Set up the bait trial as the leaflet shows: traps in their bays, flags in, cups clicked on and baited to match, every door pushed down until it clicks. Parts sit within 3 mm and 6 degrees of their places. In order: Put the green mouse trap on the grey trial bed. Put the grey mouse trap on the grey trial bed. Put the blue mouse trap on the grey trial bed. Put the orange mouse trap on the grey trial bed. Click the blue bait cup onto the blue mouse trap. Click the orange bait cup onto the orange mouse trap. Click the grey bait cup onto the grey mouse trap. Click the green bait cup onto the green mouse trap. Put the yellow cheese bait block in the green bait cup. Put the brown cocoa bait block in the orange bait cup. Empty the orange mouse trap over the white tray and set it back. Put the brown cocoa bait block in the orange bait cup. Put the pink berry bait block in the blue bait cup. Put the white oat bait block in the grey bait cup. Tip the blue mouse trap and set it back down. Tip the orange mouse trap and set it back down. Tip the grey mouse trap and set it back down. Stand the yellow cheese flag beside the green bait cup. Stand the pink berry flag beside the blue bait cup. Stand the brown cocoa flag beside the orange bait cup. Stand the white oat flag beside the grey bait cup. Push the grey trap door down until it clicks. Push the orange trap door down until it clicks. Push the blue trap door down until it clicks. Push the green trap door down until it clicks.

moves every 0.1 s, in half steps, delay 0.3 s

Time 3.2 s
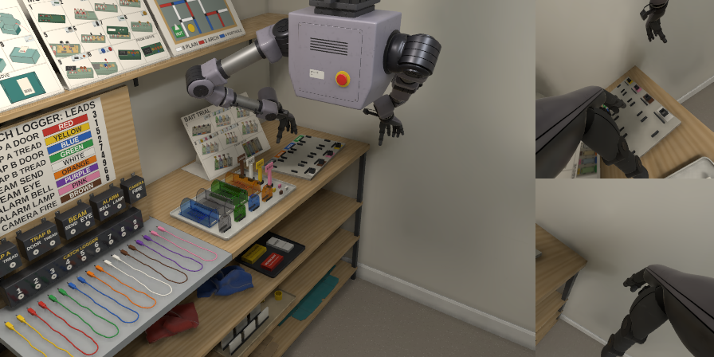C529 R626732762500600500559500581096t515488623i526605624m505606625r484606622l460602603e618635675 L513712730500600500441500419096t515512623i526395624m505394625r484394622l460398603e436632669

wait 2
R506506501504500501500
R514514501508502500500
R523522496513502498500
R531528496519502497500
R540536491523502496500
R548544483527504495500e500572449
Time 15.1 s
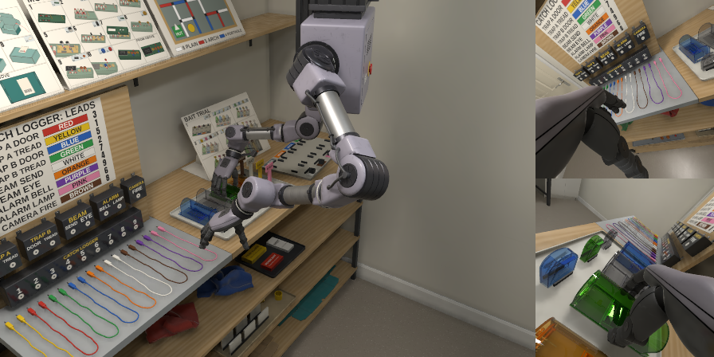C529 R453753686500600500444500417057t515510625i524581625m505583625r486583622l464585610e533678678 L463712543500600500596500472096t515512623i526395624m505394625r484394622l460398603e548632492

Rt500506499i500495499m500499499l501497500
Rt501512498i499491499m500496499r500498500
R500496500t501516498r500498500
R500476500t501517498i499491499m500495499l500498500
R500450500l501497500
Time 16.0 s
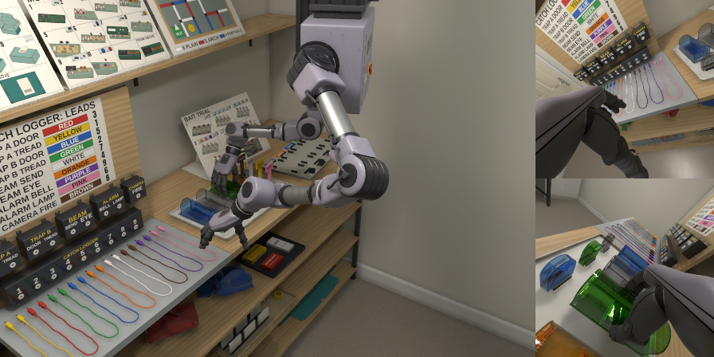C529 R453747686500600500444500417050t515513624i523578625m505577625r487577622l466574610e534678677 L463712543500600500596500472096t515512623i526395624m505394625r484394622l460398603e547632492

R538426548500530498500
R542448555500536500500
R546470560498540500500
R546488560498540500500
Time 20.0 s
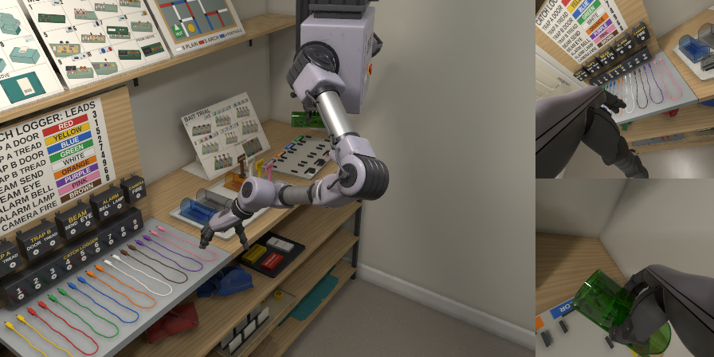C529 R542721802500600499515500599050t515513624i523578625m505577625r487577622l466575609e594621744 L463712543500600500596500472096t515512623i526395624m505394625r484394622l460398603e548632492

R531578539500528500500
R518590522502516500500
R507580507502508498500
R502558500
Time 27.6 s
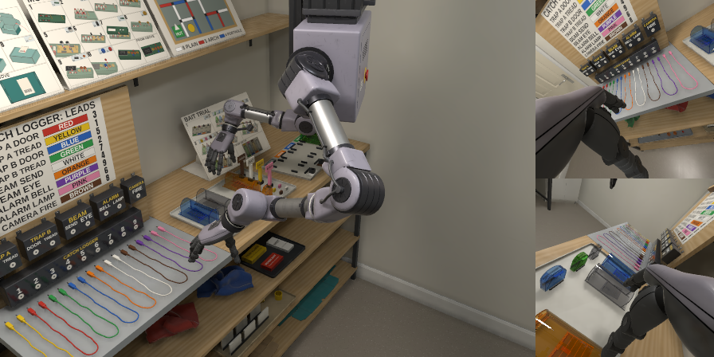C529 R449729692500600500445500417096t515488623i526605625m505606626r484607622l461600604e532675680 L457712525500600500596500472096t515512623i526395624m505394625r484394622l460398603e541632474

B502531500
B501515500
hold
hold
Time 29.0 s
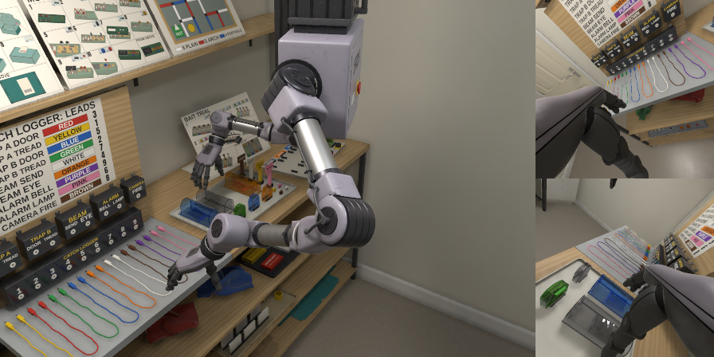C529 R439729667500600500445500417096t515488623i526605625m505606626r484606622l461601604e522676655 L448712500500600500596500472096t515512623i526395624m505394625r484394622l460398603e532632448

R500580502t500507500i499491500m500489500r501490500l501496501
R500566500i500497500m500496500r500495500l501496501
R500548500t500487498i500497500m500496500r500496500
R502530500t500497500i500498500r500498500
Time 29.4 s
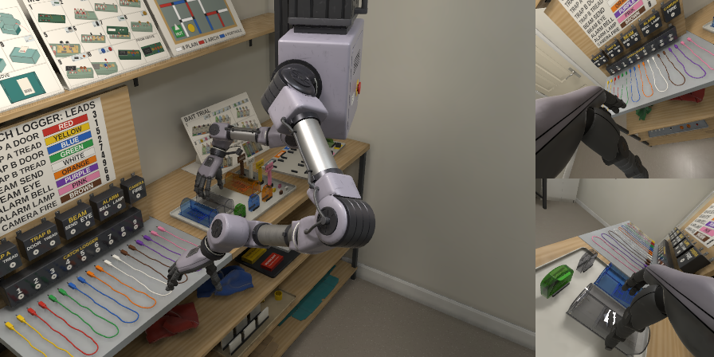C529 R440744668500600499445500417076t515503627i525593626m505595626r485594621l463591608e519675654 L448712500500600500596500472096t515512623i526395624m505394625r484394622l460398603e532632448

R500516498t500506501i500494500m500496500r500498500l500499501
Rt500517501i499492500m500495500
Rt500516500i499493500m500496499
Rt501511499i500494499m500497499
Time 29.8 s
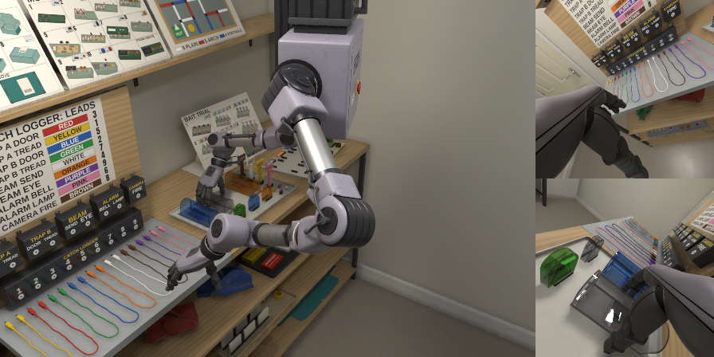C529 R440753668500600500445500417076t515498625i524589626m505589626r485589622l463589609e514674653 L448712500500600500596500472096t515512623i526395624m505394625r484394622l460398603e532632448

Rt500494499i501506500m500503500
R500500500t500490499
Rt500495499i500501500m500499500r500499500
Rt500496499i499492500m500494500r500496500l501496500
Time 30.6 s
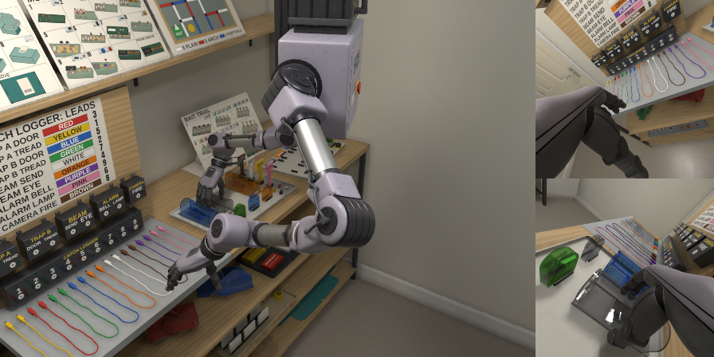C529 R440753668500600500445500417061t515506624i524582626m505583625r486586622l464585610e514674653 L448712500500600500596500472096t515512623i526395624m505394625r484394622l460398603e532632448

Rt501521498i500494499m500498499r500498500l500498500
Rt501516498i499492499r500496500l501496500
Ri499489499m500494500r500497500l501495500
Rt501514499i499489499
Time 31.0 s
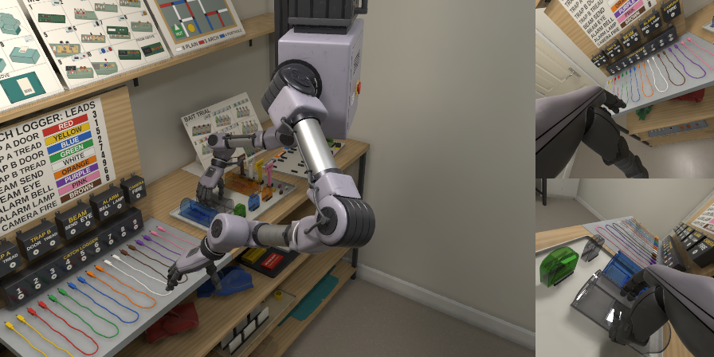C529 R440753668500600500445500417051t515514624i524580625m505580625r486579622l465579610e514674653 L448712500500600500596500472096t515512623i526395624m505394625r484394622l460398603e532632448

Rt501515498r500497499l500501500
Rl500501500
hold
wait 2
R500500502
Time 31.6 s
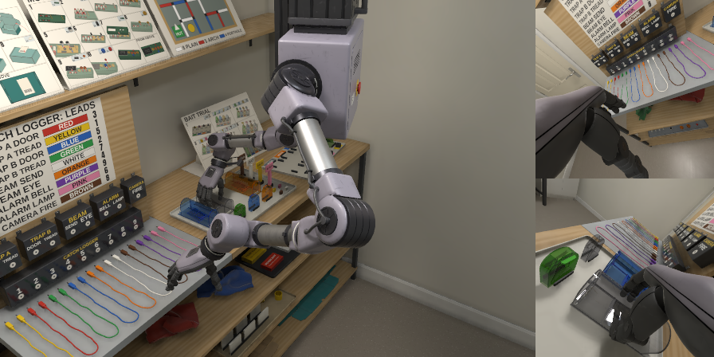C529 R440753668500600500445500417050t515514624i523579625m505578625r486578621l466577610e514674653 L448712500500600500596500472096t515512623i526395624m505394625r484394622l460398603e532632448

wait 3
R500474502
R502446502500502500500
R505418507500506500500
R512402512500512498500
R521394526500526498500
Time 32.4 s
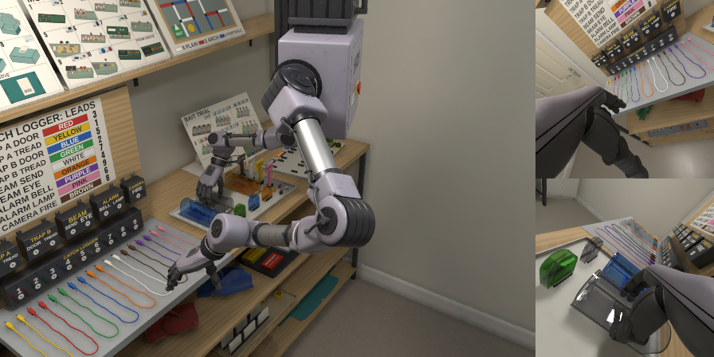C529 R439750668500600500445500417050t515514624i523579625m505578625r486578621l466577610e515674653 L448712499500600500596500472096t515512623i526395624m505394625r484394622l460398603e532632448

R536402537498538500500
R548426548498550500500
R554448557500560500500
R556472560500566500500
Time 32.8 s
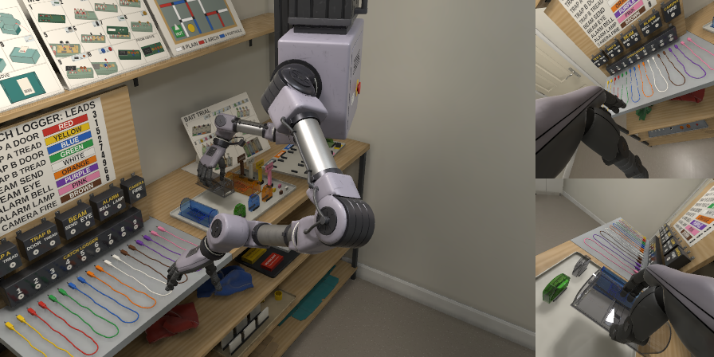C529 R443730672500600501434501425050t515514624i523579625m505578625r486578621l466577610e526676657 L447712500500600500596500472096t515512623i526395624m505394625r484394622l460398603e532632448

R556490560498564500500
R556498560500562500500
R557500562500564500500
R556502560500564500500
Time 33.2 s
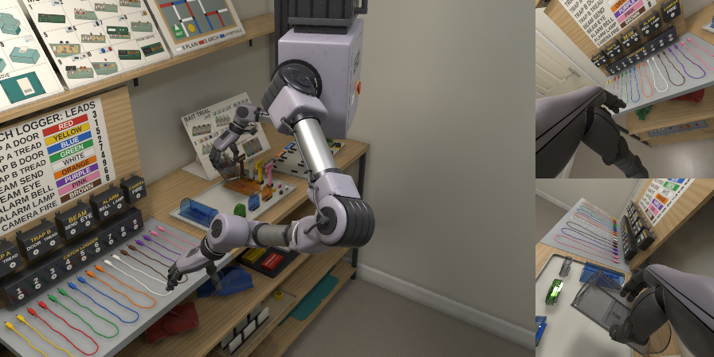C529 R454721683501600500409501458050t515514624i523579625m505578625r486578621l466577610e548672667 L448712500500600500596500472096t515512623i526395624m505394625r484394622l460398603e532632448

R555502562502564500500
R555502562502564500500
R558502560502564500500
R558502560502564500500
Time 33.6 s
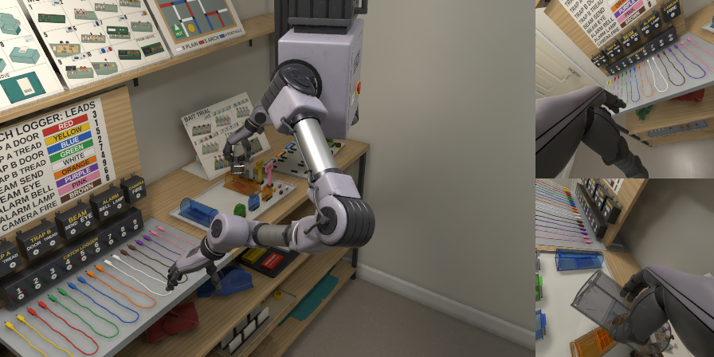C529 R465721696501600499400501502050t515514624i523579625m505578625r486578621l466577610e565664673 L448712500500600500596500472096t515512623i526395624m505394625r484394622l460398603e532632448

R557502562502564500500
R557502562502564498500
R557502564500566498500
R555502562500564498500
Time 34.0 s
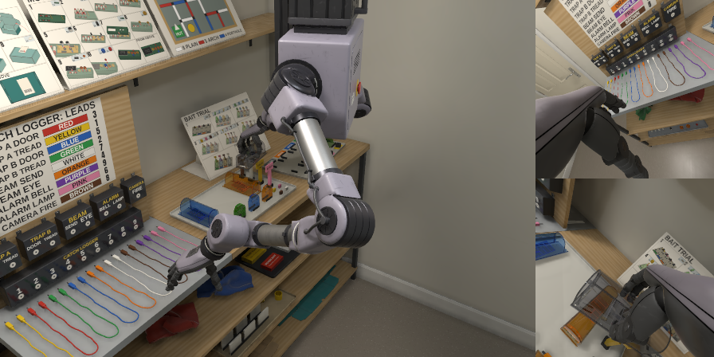C529 R476721708500600499411500546050t515514624i523579625m505578625r486578621l466577610e575657676 L448712500500600500596500472096t515512623i526395624m505394625r484394622l460398603e532632448

R559502564502566498500
R559502562502566498500
R557502562502564498500
R555500562502564498500
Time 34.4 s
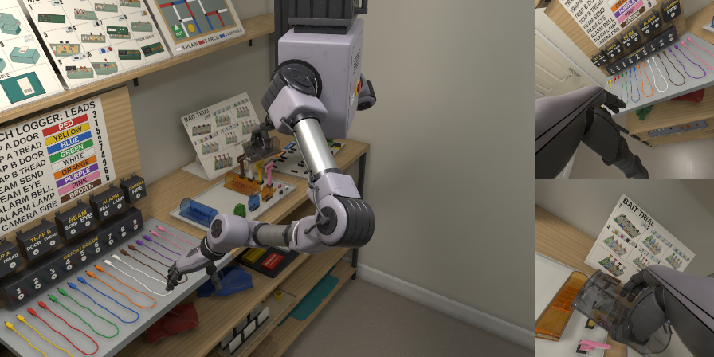C529 R488721720500600499440501580050t515514624i523579625m505578625r486578621l466577610e579651680 L448712500500600500596500472096t515512623i526395624m505394625r484394622l460398603e532632448

R557500562500564498500
R557502562500564498500
R557508562500564498500
R556526560500564498500
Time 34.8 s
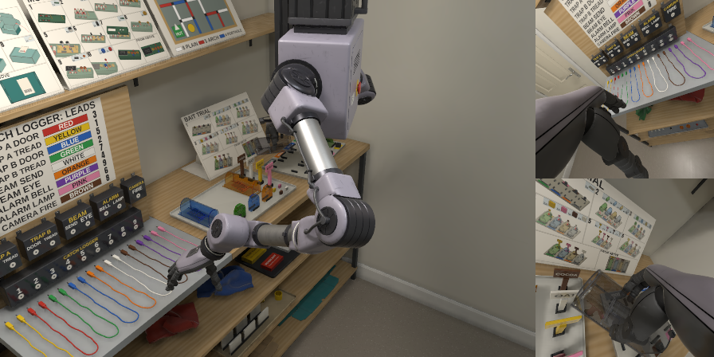C529 R501721734500600499488501599050t515514624i523579625m505578625r486578621l466577610e579646685 L448712499500600500596500472096t515512623i526395624m505394625r484394622l460398603e532632448

R554548557500560498500
R541576540502546498500
R528592526502530498500t500516498m500496499r500498500
R513582509500514498500
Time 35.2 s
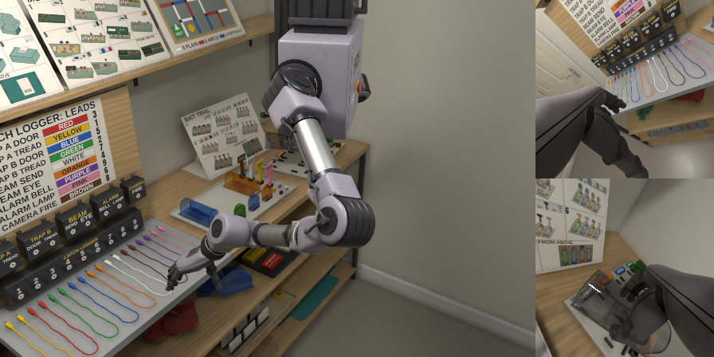C529 R511724745500600499527501596050t515514624i523579625m505578625r486578621l466577610e575647687 L448712500500600500596500472096t515512623i526395624m505394625r484394622l460398603e532632448

R506560503
R500530500
R500514498
hold
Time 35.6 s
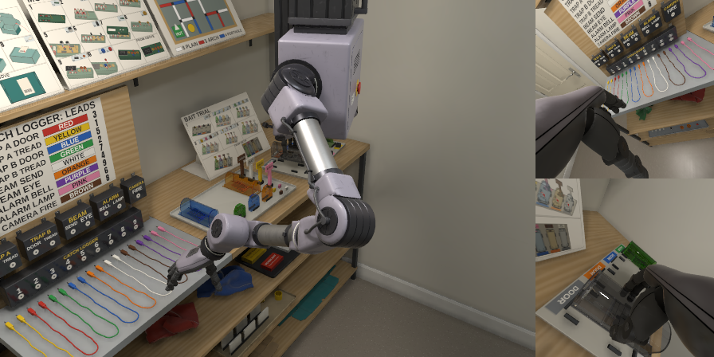C529 R516742750501600499544500590050t515514624i523578625m505578625r486578621l466577610e563661678 L448712500500600500596500472096t515512623i526395624m505394625r484394622l460398603e532632448

R500500500500502500500
hold
hold
hold
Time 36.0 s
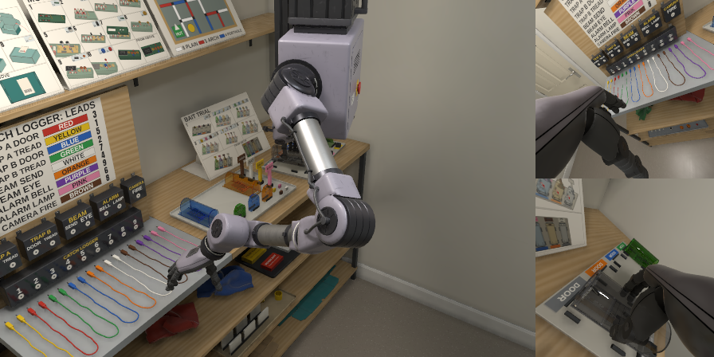C529 R516743750501600500545500589050t515514624i523578625m505578625r486578621l466577610e562663677 L448712500500600500596500472096t515512623i526395624m505394625r484394622l460398603e532632448

R498514500500502500500
R496528501500504502500
R496530499500504502500
R498524500
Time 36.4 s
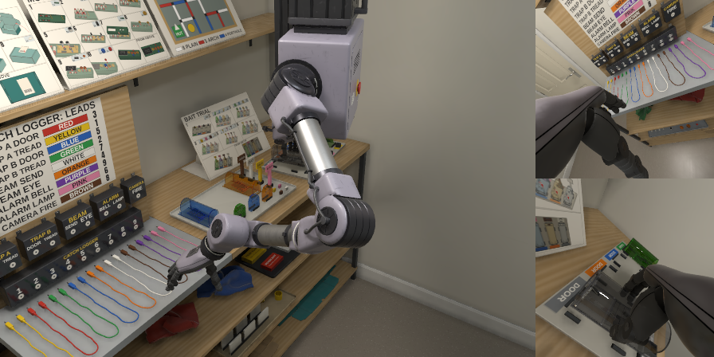C529 R516743750501600500545500589050t515514624i523578625m505578625r486578621l466577610e561663677 L448712500500600500596500472096t515512623i526395624m505394625r484394622l460398603e532632448

R500518500
R500514502
R500508500
hold
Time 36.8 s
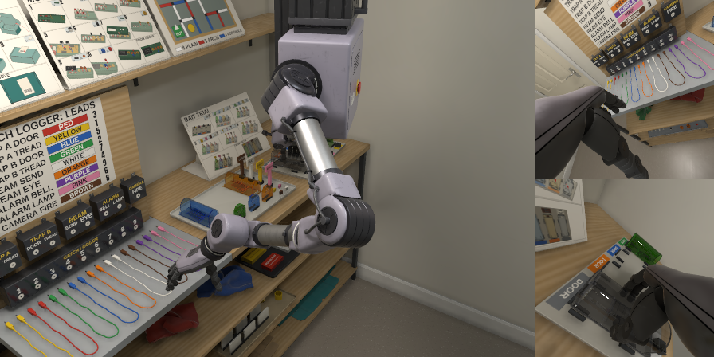C529 R515750750500600499547501588050t515514624i523578625m505578625r486578621l466577610e556666675 L448712500500600500596500472096t515512623i526395624m505394625r484394622l460398603e532632448

hold
hold
R500502500t502512499i500493499m500497499r500498500
R500504500t501504500i500498500m500499500r500499500
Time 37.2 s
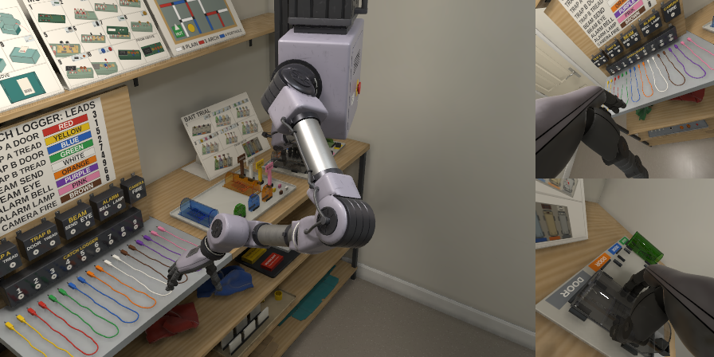C529 R515751750500600499547501588050t514514624i523578625m505578625r486578621l466577610e555666675 L448712500500600500596500472096t515512623i526395624m505394625r484394622l460398603e532632448

R500502500t500499500i500501500m500501500r500501500
R500496500l500501500
R500484500i500501500m500501500r500501500l500502500
R500470500t500499500i500501500m500501500r500502500
R500456502t500497500i500503500m500503500r500503500l499504500
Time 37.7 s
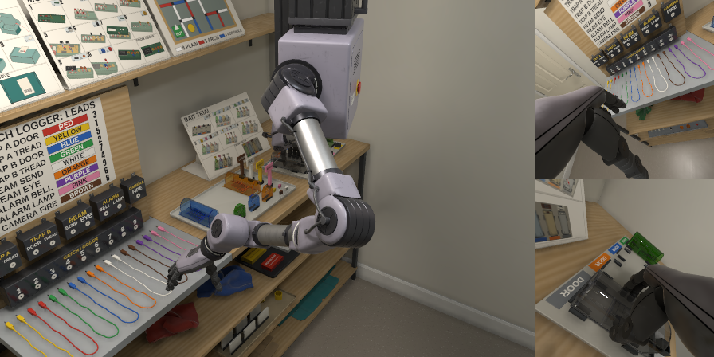C529 R515751750500600499547501588053t514512624i523580625m505580625r486579622l466577610e555666674 L448712500500600500596500472096t515512623i526395624m505394625r484394622l460398603e532632448

R498446500500498500500t500494500i501506500m500506500r499507500l498508500
R490426490500492500500t500492500i501509500m500509500r499510500
R480412478500480500500t500490500i501511500m500511500r499511500l498508499
R463422458500464500500t501490500i501511500m500512500r499511500l498507498
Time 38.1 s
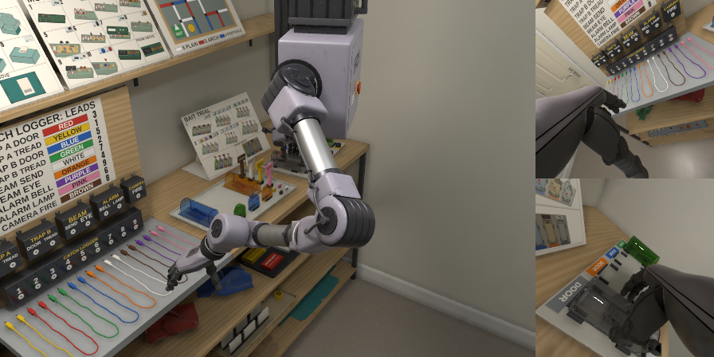C529 R515744750500600500547500588056t514510624i524582625m505581625r486581622l465580610e559664676 L448712500500600500596500472096t515512623i526395624m505394625r484394622l460398603e532632448

R450446442498450500500t501489500i501510500m500512500r499511500l498510496
R442474432498442500500i501508500r499508500l498508496
R438490431498438500500
R436500429498438500500
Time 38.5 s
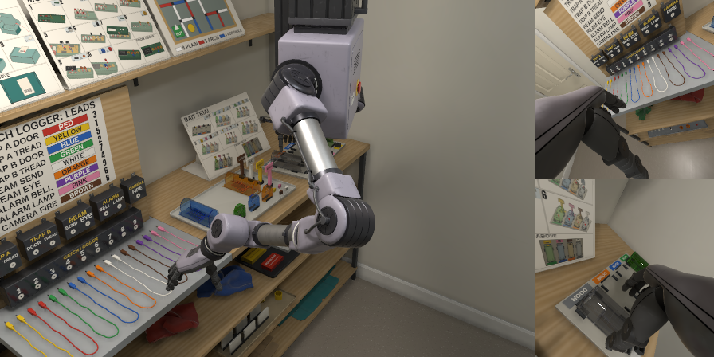C529 R510728744500600501531499595081t515499625i525595625m505595625r485595622l463591608e570655682 L448712500500600500596500472096t515512623i526395624m505394625r484394622l460398603e532632448

R436500429500438502500
R438500429500438502500
R440502431500440502500
R438502429498438502500
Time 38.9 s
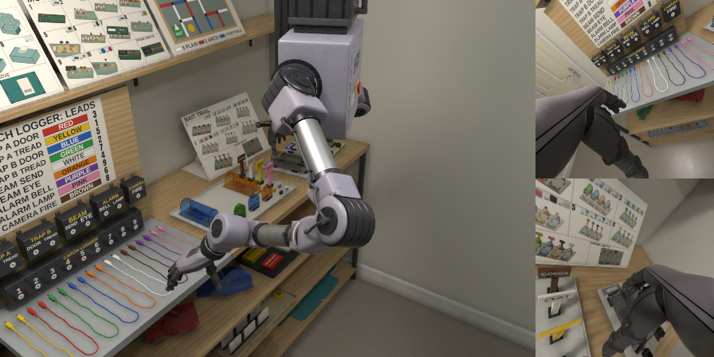C529 R497726730501600500487500599093t515493624i526601625m505601625r484601622l462595607e575656677 L448712499500600500596500472096t515512623i526395624m505394625r484394622l460398603e532632448

R438500431498440502500
R438500429500438502500
R438500431500440502500
R440500431500440500500
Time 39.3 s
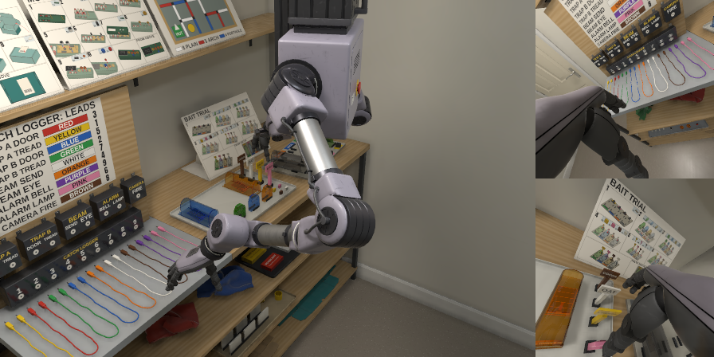C529 R485726716500600500446500584093t515493624i526601625m505601625r484601622l462595607e575662670 L448712500500600500596500472096t515512623i526395624m505394625r484394622l460398603e532632448

R436498431498438500500
R438500429498438500500
R438500431498440502500
R438500431498440502500
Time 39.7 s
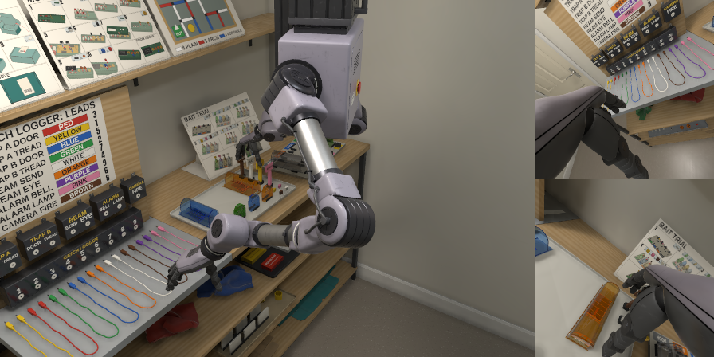C529 R472726701500600501416500554093t515493624i526601625m505601625r484601622l462595607e570667663 L448712500500600500596500472096t515512623i526395624m505394625r484394622l460398603e532632448

R438500429498438500500
R436500429498438500500
R438502431498440500500
R438500431498440500500
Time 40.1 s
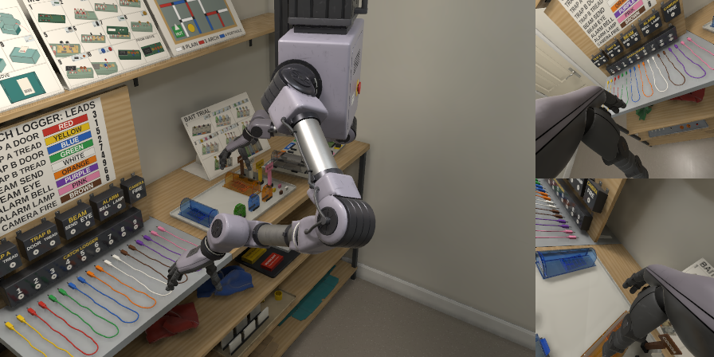C529 R459726687500600500401500513093t515493624i526601625m505601625r484601622l462595607e561673657 L448712500500600500596500472096t515512623i526395624m505394625r484394622l460398603e532632448

R438500429498440500500
R438500429498440500500
R438500429498438500500
R440502431500438500500
